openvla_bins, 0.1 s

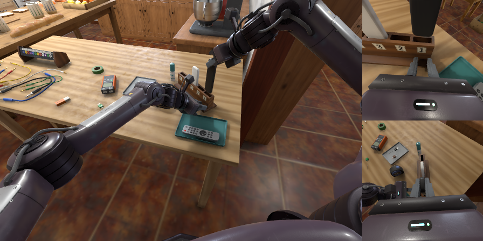R 111 -208 582, -39 6 92, 83 -42 38, 12. L 89 -66 697, 67 6 74, 56 61 -56, 24. Camera 1318, 0 -67 -74

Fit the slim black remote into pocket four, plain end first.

126 117 119 128 128 128 0 128 128 128 128 128 128 55
